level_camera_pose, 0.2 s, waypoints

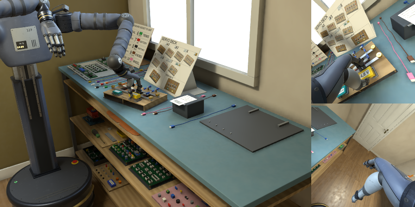R -452 376 1509, 0 100 0, 52 0 -86, 96, tips 15 -12 123, 21 106 124, 4 106 125, -13 107 122, -28 104 102. L -144 669 1699, 0 100 0, -67 0 -74, 27, tips 15 -26 124, 24 -67 126, 6 -68 125, -11 -43 56, -22 -42 51. Base. Camera 1544, -2 40 92, 100 5 0
R387594627500600500552500414096t500500500i500500500m500500500r500500500l500500500 L464667675500600500433500426027t500500500i500500500m500500500r500500500l500500500 B500500500

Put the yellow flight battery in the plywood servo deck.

L464667675500600500433500426011t502488497i499507499m500504498l501501501
